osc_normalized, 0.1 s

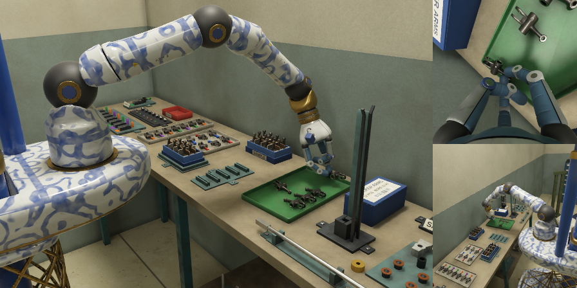R 655 -232 41, 9 -41 -91, -9 90 -42, 14, tips 0 28 102, 7 3 144, -9 4 144. Base. Camera -178 -898 539, 53 77 -37, 81 -58 -4

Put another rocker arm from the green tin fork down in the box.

[-0.042, 0.083, 0.063, 0.020, 0.065, 0.052, 1.00, 0.000, 0.000, 0.000, 0.000, 0.000, 0.000, 0.000, 0.000, 0.000, 0.000, 0.000, 0.000]
